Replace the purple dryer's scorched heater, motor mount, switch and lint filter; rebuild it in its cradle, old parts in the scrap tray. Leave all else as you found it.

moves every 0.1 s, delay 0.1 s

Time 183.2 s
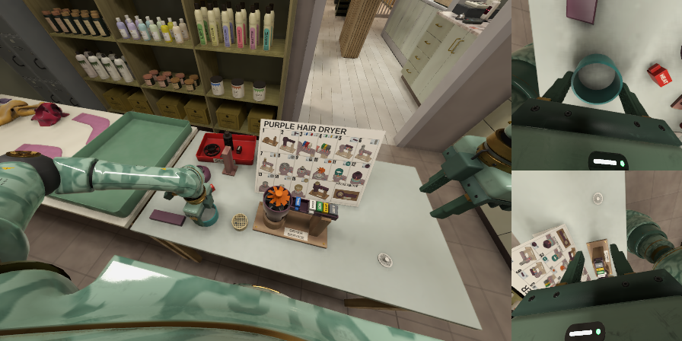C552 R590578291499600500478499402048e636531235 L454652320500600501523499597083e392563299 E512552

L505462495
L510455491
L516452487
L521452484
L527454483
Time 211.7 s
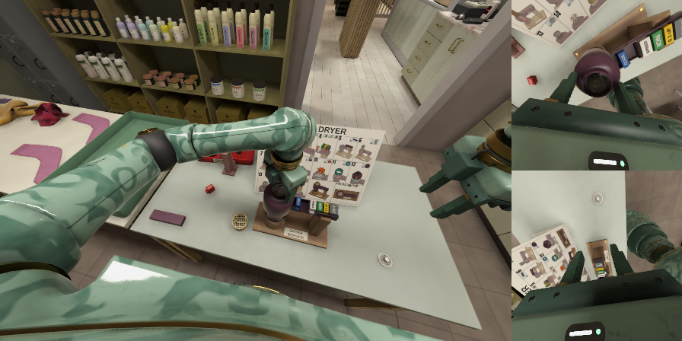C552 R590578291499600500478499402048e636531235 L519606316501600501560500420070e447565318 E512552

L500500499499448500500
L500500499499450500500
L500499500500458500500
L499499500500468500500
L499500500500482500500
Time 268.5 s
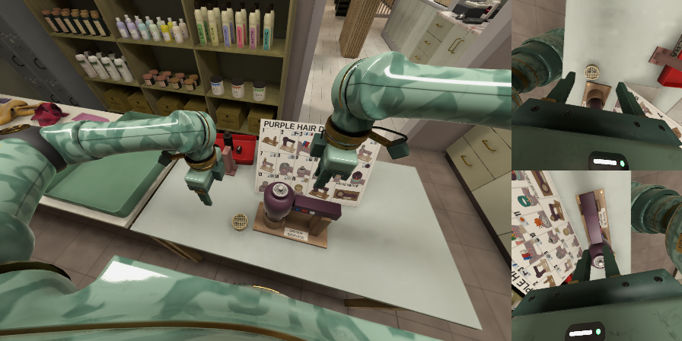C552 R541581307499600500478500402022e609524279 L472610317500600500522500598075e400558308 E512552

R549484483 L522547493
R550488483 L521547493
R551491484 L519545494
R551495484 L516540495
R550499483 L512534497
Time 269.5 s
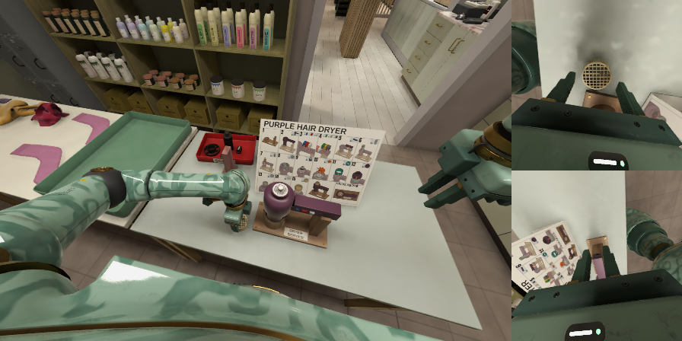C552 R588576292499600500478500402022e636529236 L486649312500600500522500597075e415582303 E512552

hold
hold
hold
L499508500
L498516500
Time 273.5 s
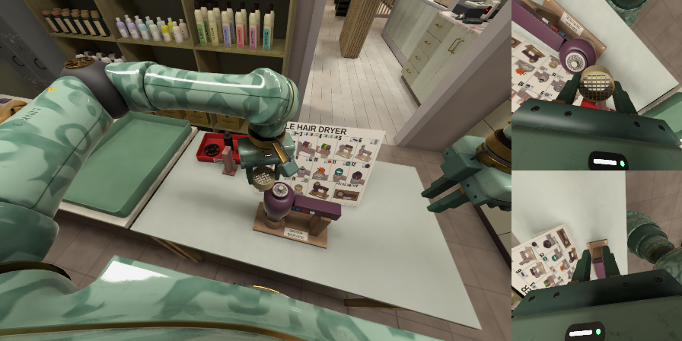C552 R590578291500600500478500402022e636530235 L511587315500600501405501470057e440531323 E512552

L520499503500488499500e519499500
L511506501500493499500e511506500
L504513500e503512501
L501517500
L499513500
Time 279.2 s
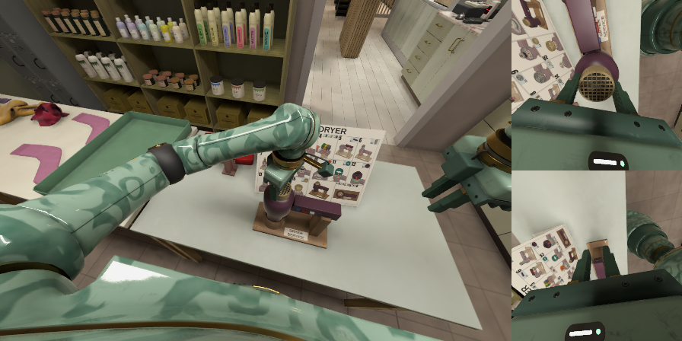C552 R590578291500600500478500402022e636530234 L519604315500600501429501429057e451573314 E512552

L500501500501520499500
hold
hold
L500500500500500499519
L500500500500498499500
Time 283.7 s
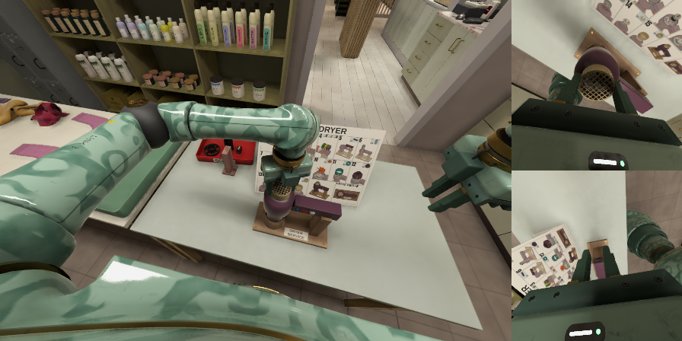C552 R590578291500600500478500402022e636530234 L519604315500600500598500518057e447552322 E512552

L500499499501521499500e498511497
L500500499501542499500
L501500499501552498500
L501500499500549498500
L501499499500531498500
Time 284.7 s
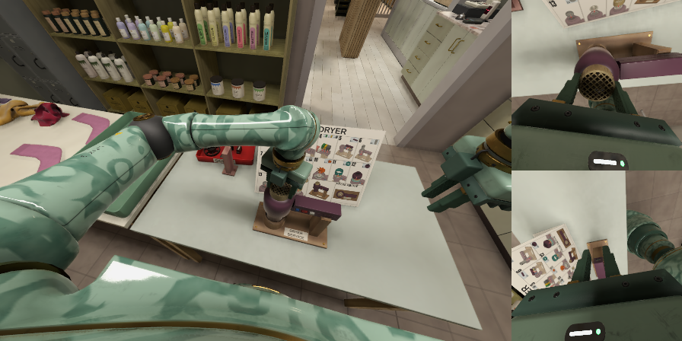C552 R590578291500600500478500402022e636530234 L519605315500600501582501442057e448559320 E512552

L501499499500552499500
L501500498500551499490
L502501498500534500490
L501500498500514500490
hold
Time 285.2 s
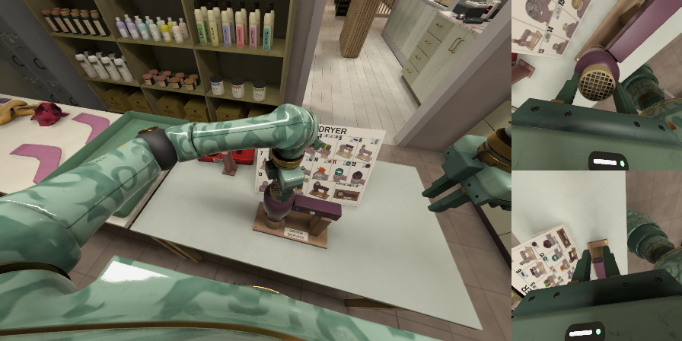C552 R590578291500600500478500402022e636530234 L519604315501600501524501403058e448565317 E512552

hold
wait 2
L500499498500511500500
L500500498500519500500
L501500498500515500500
hold
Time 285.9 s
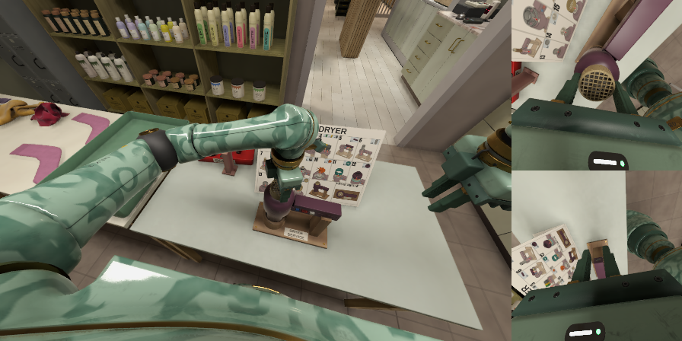C552 R590578291500600500478500402022e636530234 L519604315501600501509501400058e448567317 E512552

L500500498
hold
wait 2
L500500498500501500516
hold
hold
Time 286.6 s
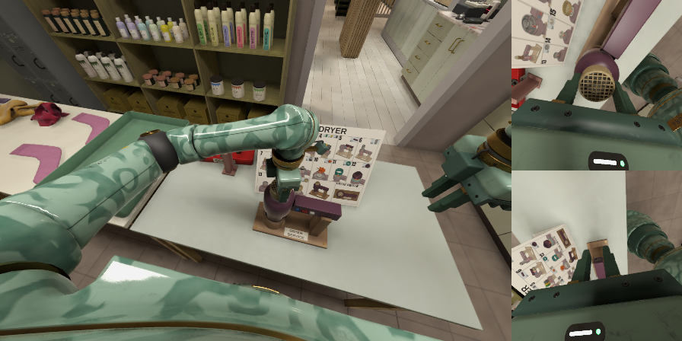C552 R590578291500600500478500402022e636530234 L519604315501600501507501400073e448567317 E512552

hold
hold
hold
L499488500e501493502
L499475500500498500500
L498462500500489500500
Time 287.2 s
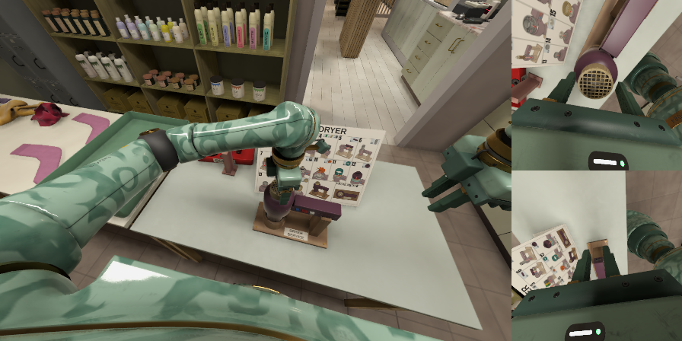C552 R590578291500600500478500402022e636530234 L519601315501600501507501400073e448566317 E512552

L495455500499478500500
L490451501499467500500
L484451501499460500500
L478455502499457500500
L473461502499455500500e473454499
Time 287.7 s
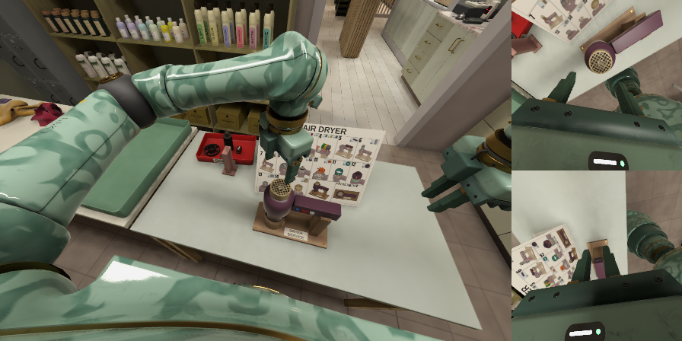C552 R590578291500600500478500402022e636530235 L514577316502600501556500417073e444541323 E512552

L469469503499455501500
L466475504499455501500
L464481504499455500500
L462487503499455500500
L460493504499455500500
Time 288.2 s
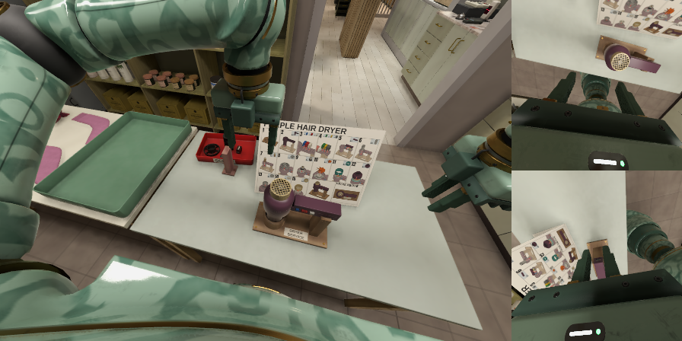C552 R590578291499600500478500402022e636530234 L495562318502600501600498493073e422517319 E512552

L459497504499456500500
L458502504499455501500
L458507504499455501500
L457512505499456501500
L455517505499456500500
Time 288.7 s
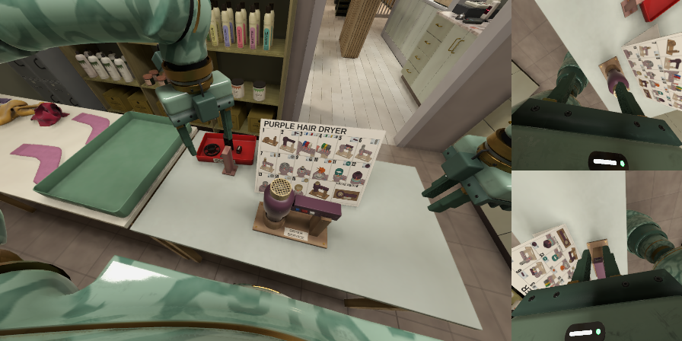C552 R590578291499600500478500402022e636530234 L475564320502600501578498563073e405513310 E512552

L457522504500459500500
L460526503500464501500
L471524502500475501500
L483519502500485501500
L492511501500493501500
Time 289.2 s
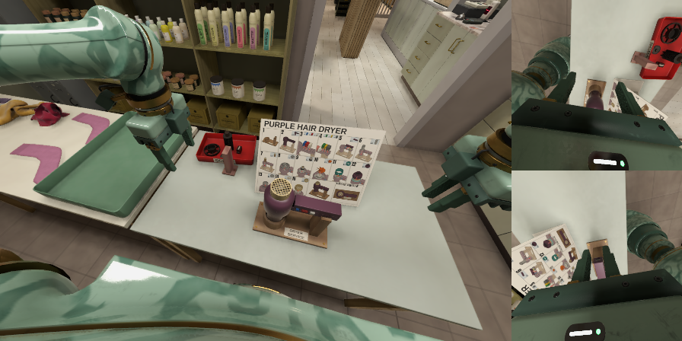C552 R590578291500600500478500402022e637530234 L455577322501600501524499597073e386521298 E512552

hold
L500500499500500500500
hold
R500500500500500500540 L500499500500500500537
R500500500500500501540
R500499499500500501540
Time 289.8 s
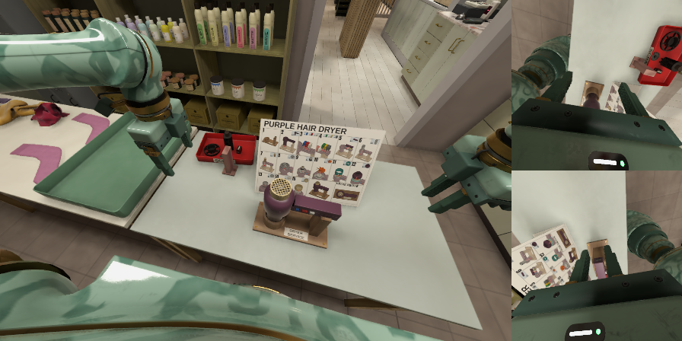C552 R590578291499600500478500402058e636530234 L454578322501600501522499597110e386522298 E512552

R500499499500500500540
R500500500500500499540
R500500500500500500515
hold
hold
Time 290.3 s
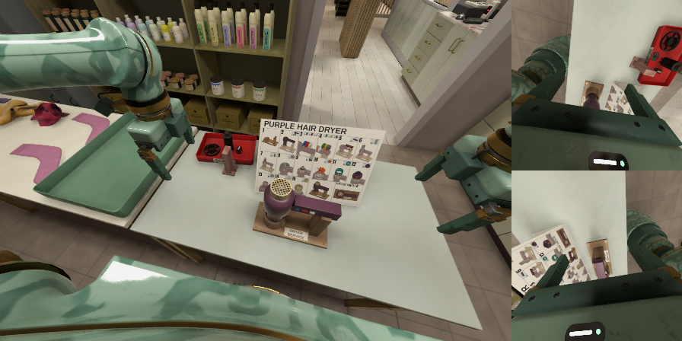C552 R591578291499600500478499402110e636530234 L454578322501600501522499597110e386522298 E512552

hold
hold
hold
hold
hold
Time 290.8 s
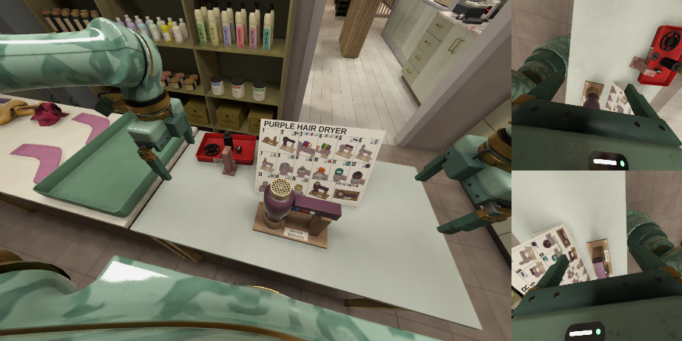C552 R591578291499600500478499402110e636530234 L454578322501600501522499597110e386522298 E512552

hold
hold
hold
hold
hold
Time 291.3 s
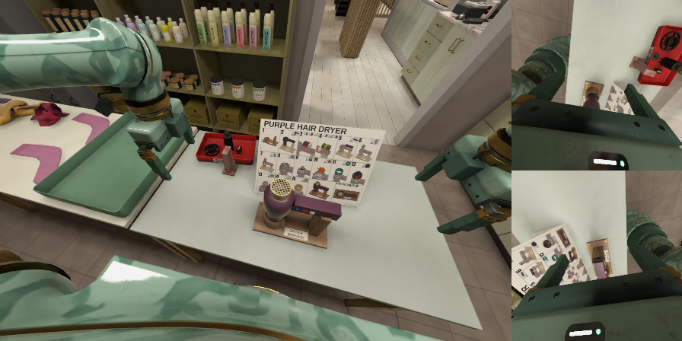C552 R591578291499600500478499402110e636530234 L454578322501600501522499597110e386522298 E512552

done
